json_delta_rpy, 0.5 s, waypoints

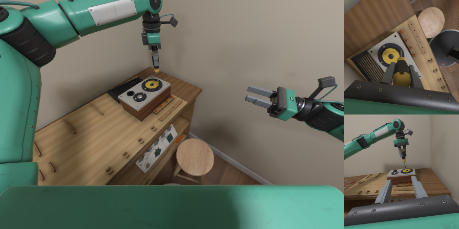R 448 -283 268, 50 87 0, 87 -50 0, 48. L 673 75 277, 0 0 -100, -98 -19 0, 33. Base. Head 0 50. Camera 130 -2 538, 63 0 -77, 0 -100 0

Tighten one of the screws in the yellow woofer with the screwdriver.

{"right": {"position": {"x": -0.1, "y": 0.2, "z": 0.2}, "rotation": {"roll": 0.2, "pitch": 0.5, "yaw": 0.1}}, "left": {"position": {"x": 1.6, "y": 2.3, "z": -2.0}, "rotation": {"roll": -0.4, "pitch": -0.3, "yaw": -65.3}, "grip": 0.00}}
